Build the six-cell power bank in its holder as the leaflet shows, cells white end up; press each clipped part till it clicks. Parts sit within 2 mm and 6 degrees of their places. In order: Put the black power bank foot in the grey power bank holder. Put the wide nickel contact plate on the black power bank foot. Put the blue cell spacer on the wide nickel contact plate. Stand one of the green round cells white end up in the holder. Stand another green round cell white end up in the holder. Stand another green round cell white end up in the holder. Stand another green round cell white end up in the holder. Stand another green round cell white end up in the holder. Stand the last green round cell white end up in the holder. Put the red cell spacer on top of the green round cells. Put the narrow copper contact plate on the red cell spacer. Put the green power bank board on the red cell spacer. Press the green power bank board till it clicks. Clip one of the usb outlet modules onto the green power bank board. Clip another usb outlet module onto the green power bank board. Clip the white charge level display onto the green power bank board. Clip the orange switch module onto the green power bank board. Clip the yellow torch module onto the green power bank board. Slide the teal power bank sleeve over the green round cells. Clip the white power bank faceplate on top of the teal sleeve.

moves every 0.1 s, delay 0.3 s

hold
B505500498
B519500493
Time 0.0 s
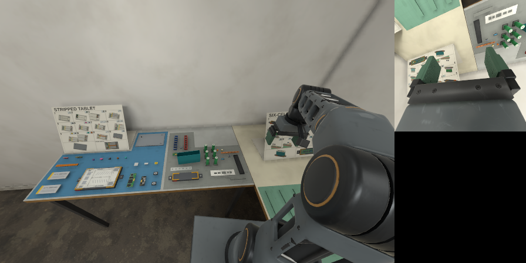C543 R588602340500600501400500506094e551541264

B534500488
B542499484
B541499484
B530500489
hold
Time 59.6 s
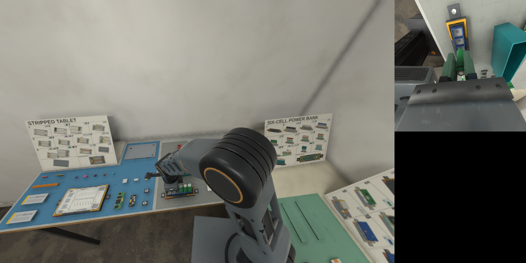C543 R475660318499600501487499599017e520550280

R500505500
R500506500
R500506500
R500505500
hold
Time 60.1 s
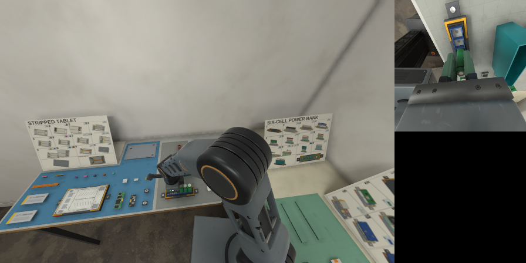C543 R476664318500600501487499599017e518551281

hold
R500500500500500500510
hold
hold
hold
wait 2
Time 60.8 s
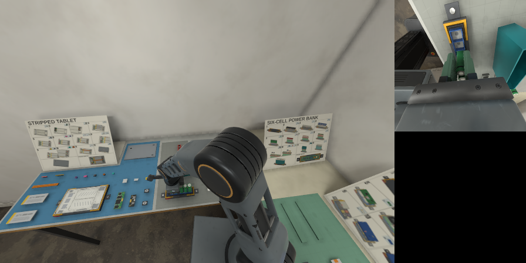C543 R476665318500600501487499599018e517551282

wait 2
R500493500
R500485500500500500503
R501476500
R503472502
R511476510
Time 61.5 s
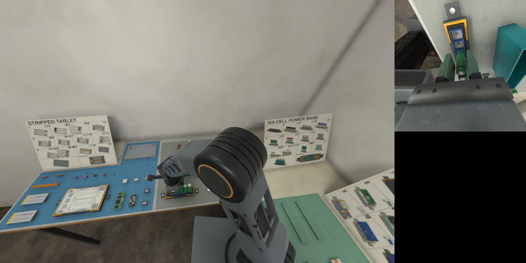C543 R476662318500600501487499599027e519550281

R521484518
R532493528
R540499533
R543504536
R543507537
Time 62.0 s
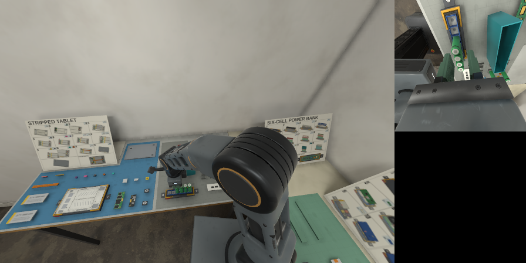C543 R484652325499600501487499599030e527547278

R542509536
R542509535
R541509534
R537509531
R528508524
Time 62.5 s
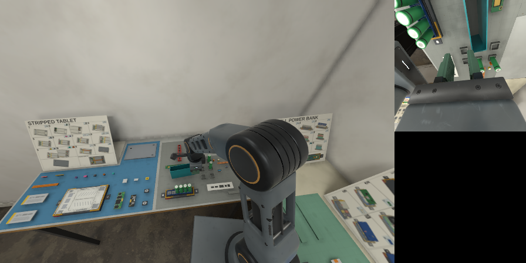C543 R507655345499600501487499599030e533549288

R517505515
R508502507
hold
hold
hold
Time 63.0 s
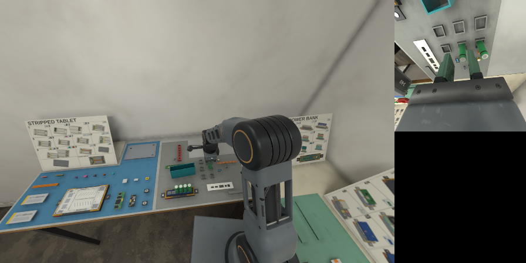C543 R519658355500600501487499599030e536552295

hold
R501502500
R502504500
R502507500
R502510500
R501513500
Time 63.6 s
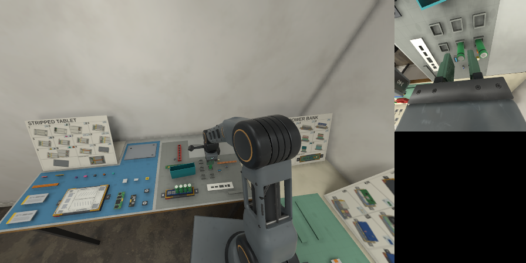C543 R520659355500600501487499599030e536552295

R500515500
R500516500
R500515500
R500511500
R500506500
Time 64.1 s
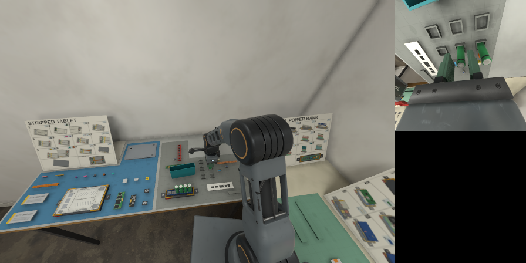C543 R520666355500600501487499599030e535555299

hold
hold
R500500500500500500470
hold
hold
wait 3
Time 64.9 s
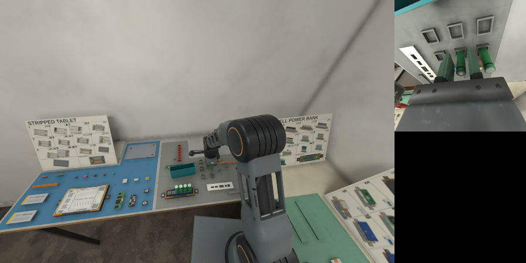C543 R520670356500600501487499599029e535556301

hold
hold
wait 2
R500494500
R499486499
R494477495
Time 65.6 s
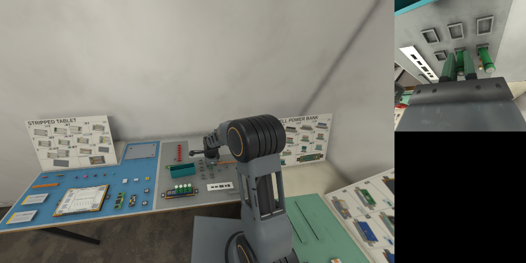C543 R520669355500600501487499599017e535556301

R487470490
R478466484
R471465479
R467467475
R465469473
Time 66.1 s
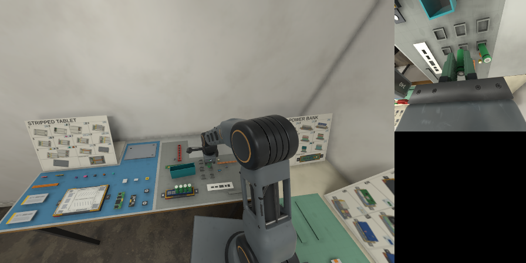C543 R513655350500600501487499599017e535550292

R462472472
R461476472
R460480471
R458485470
R457495470
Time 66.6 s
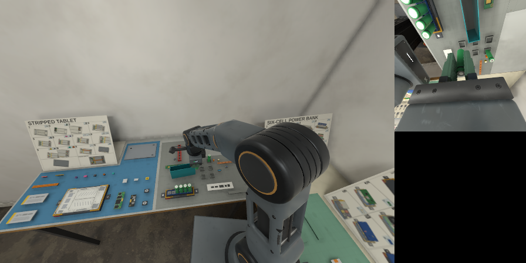C543 R494640335500600501487499599017e534545277

R458505470
R464519474
R471532479
R480542486
R489543492
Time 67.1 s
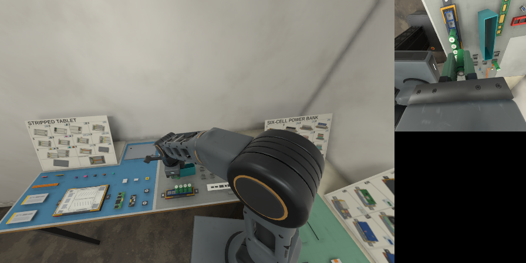C543 R475641321500600501487499599017e528545274

R496533497
R499521499
R500510500
hold
hold
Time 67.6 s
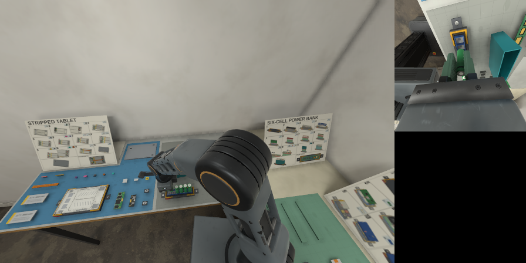C543 R469659317500600500487500599017e517551279

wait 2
R502501500
R504502500
R504505500
R503507501
R501507500
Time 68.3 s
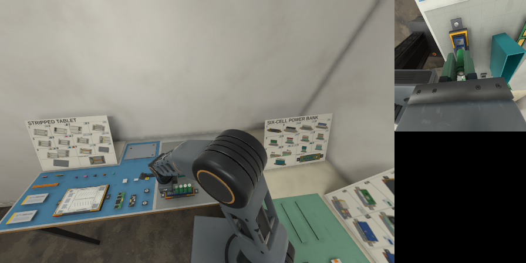C543 R470660317500600500487500599017e517551280

R500506500
R500506500
R500506500
R500505500
R500504500
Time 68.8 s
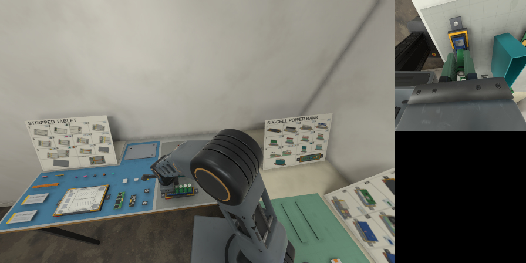C543 R470664317500600500487499599017e515552281

R501503500
hold
hold
R500500500
R500500500500500500510
hold
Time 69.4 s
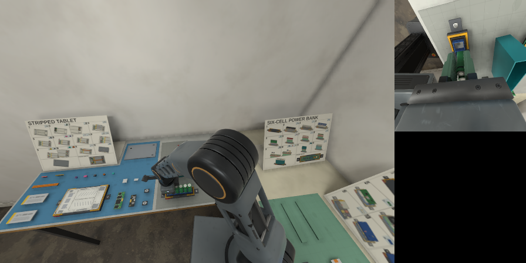C543 R470665317500600501487499599017e515553282

hold
hold
R500499500
hold
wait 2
R500493500
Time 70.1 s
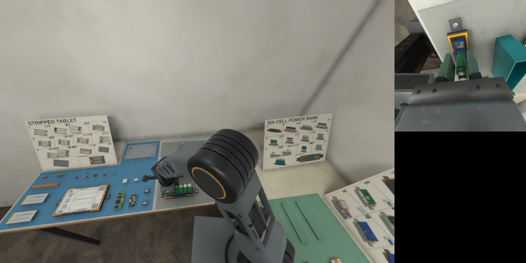C543 R470665317499600501487499599027e515553282

R500485500500500500503
R501477500
R503473502
R510476511
R520484521
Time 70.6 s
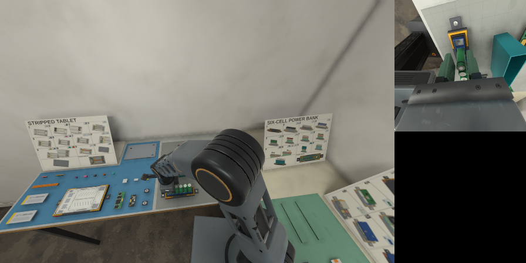C543 R471658317499600501487499599029e518551280

R529493532
R535498537
R538502540
R539505541
R540507541
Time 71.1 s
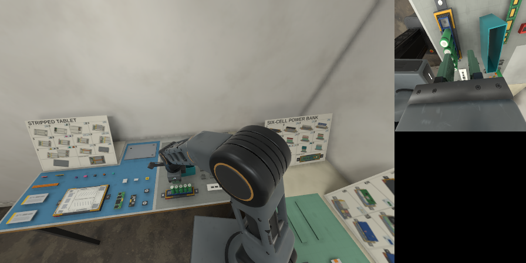C543 R482652330499600500487499599030e525548281

R539507541
R538508540
R538508540
R537508539
R534508535
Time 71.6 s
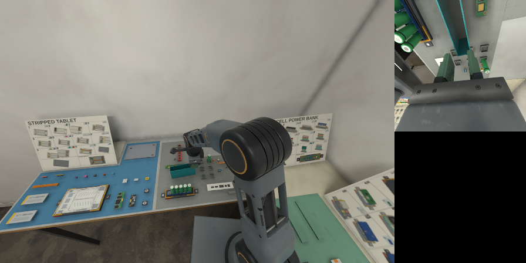C543 R502655351499600500487500599030e530552292

R525506526
R516504517
R507502508
hold
R500500500
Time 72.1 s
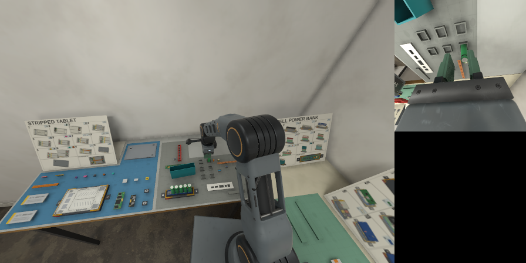C543 R517658367500600501487499599030e535557302

hold
hold
R501502500
R502504500
R503507500
R503510500
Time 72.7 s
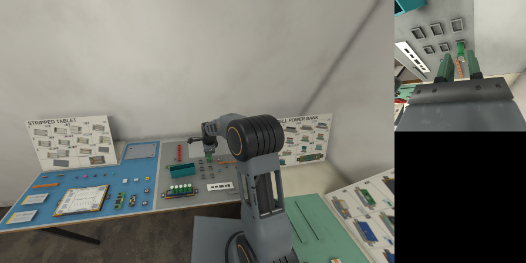C543 R518659368500600501487499599030e535557303

R501513500
R500515500
R500515500
R500515499
R500511500
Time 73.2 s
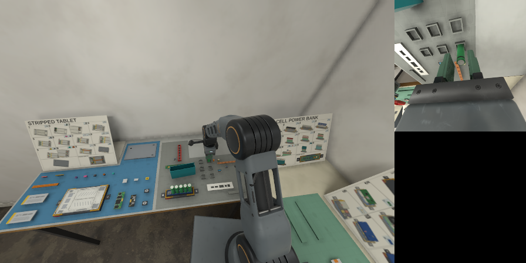C543 R519664368500600501487499599030e535560306

R500507500
hold
hold
R500500500500500500470
hold
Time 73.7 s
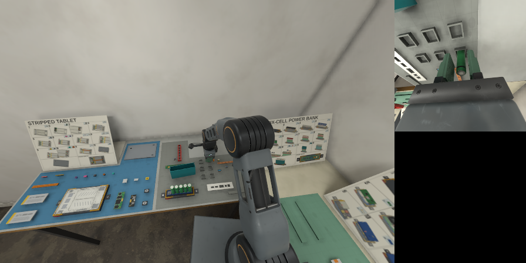C543 R519669368500600501487499599030e534562308

hold
hold
hold
hold
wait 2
R500493500
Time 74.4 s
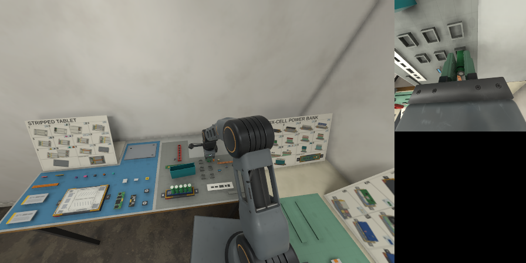C543 R519670368500600501487499599017e534562308

R499486499
R495478495
R488474489
R480470481
R473468475
R468468471
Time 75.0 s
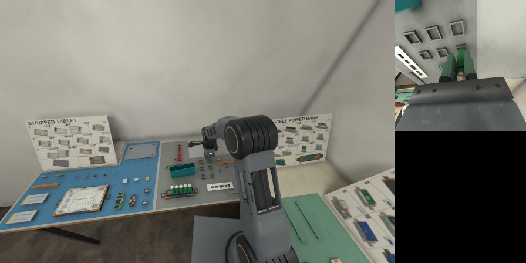C543 R516661366500600501487499599017e534557303

R467472470
R466475469
R465477468
R464479467
R463482466
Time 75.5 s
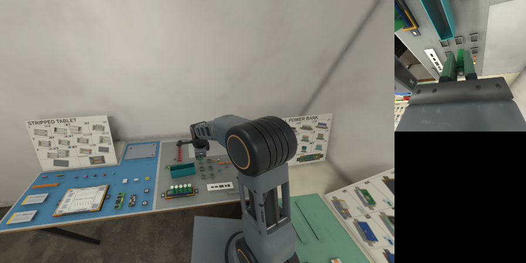C543 R500646350500600501487499599017e532549287

R463487465
R462492465
R461499465
R462508466
R467522470
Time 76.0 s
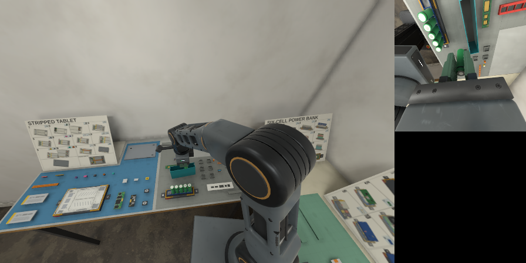C543 R483638334500600501487499599017e529546277

R472533475
R481541483
R489541490
R496532496
R499521498
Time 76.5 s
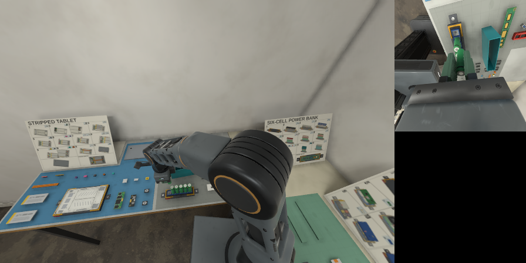C543 R465650318500600501487499599017e519549277

R500510500
hold
hold
hold
hold
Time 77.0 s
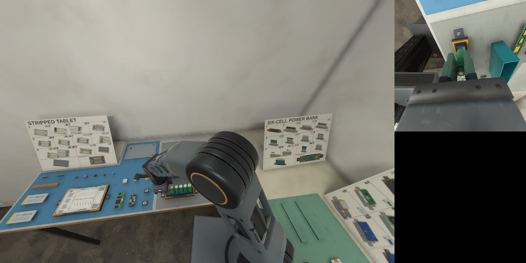C543 R464660316500600500487500599017e514552280

R502501500
R504502500
R504504501
R503507501
R502508500
R501506499
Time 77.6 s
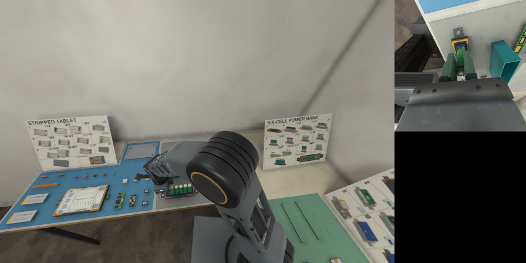C543 R465661317499600501487499599017e514552280

R500505499
R500505500
R500505500
R500505500
hold
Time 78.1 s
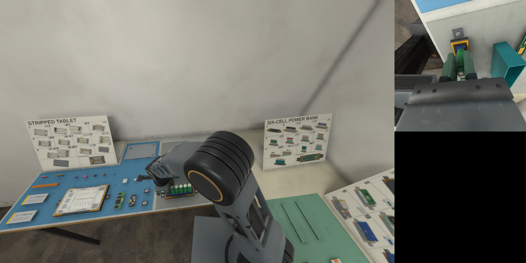C543 R465664317500600501487499599017e513554282

R500501500
hold
hold
R500500500500500500510
hold
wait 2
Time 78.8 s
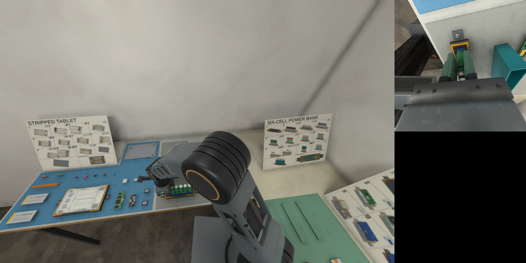C543 R465665317500600501487499599017e512554282

hold
hold
R500494500
R500486500
R500476500
R501471502500499500508
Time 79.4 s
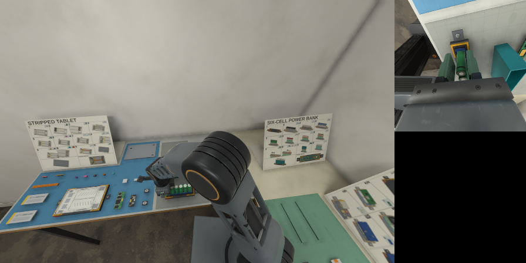C543 R465664317500600501487499599027e512554282

R502472509500494500500
R502478518500487500500
R503487531500478500500
R505495540500471500500
R506501545500468500500
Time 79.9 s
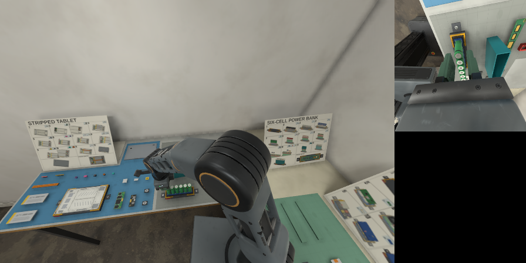C543 R466651322499600501474499596032e518550279

R505505546500467500500
R505509545500467499500
R506511546500466500500
R506513545500467500500
R506515545501467500500
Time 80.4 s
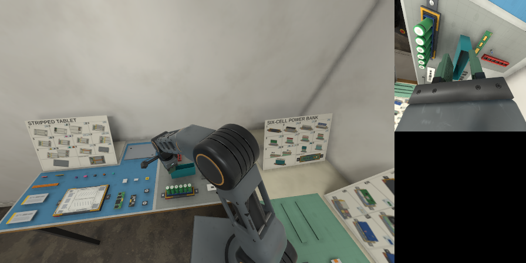C543 R469653346500600500424500565035e516556291

R505517546501466500500
R505518545501467500500
R505520541500470500500
R504519534500475500500
R503515523501483500500
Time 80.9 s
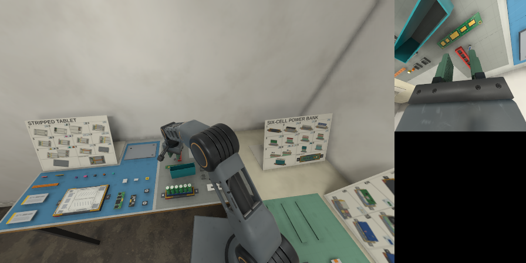C543 R471661370500600500401500510035e513570306

R502510513501490500500
R500505505
hold
hold
R500500500
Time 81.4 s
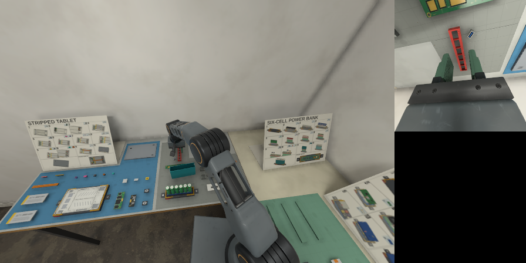C543 R473667379500600500401500488035e512580314

R500500500500499501500
hold
R500500500500500500500
R500500500
hold
R500500501
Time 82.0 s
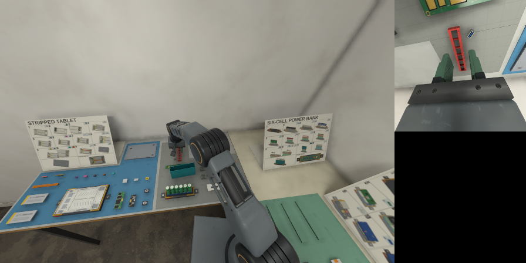C543 R472667379499600501401499487035e512580314

R501503504
R502507508500501500500
R503514508
R502520506500501500500
R501520503
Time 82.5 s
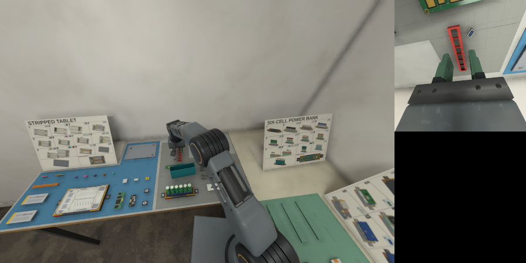C543 R473668381499600501401499488035e512582315

R500516501
R500510500
R500506500
R500503500
hold
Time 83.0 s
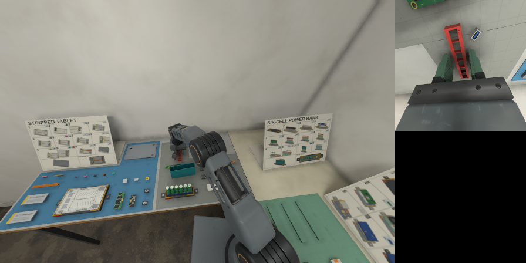C543 R473677382499600500401500489035e511587318

R500500500500500500465
hold
hold
hold
hold
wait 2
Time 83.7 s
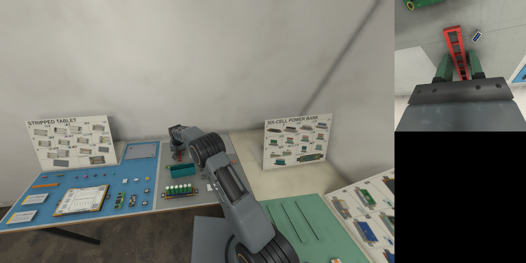C543 R473678383499600501401499489033e511588318

hold
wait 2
R500493500
R500485499500501500500
R501473494500504500500
R501464486500509500500
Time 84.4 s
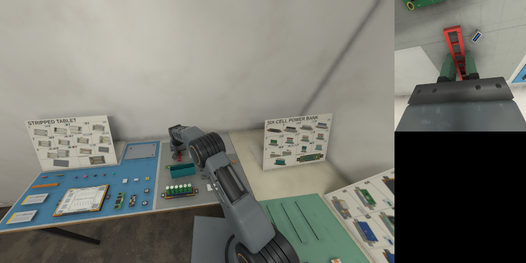C543 R473676382499600501401499489022e511587318

R502460475500517500500
R503464465500525500500
R504472458500530500500
R504478453499533500500
R505485451499534500500
